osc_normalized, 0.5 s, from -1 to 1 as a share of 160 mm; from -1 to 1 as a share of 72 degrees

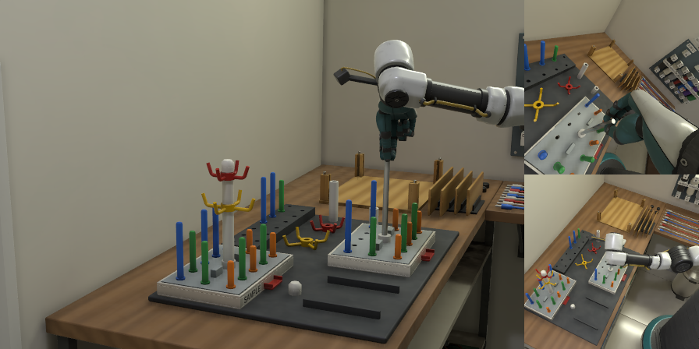R 613 -267 230, -1 0 -100, -22 -97 0, 1, tips 15 39 124, 24 55 126, 6 55 125, -10 43 56, -22 42 51. Base. Camera 850 1311 541, 1 -98 -22, -100 -2 0

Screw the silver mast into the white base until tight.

[-0.002, 0.000, 0.002, 0.000, 0.000, 0.000, 0.84, -0.010, -0.101, 0.026, 0.017, 0.068, 0.015, 0.000, 0.058, 0.015, 0.000, 0.000, 0.000, 0.000, 0.000, 0.000, 0.000, 0.000, 0.000]
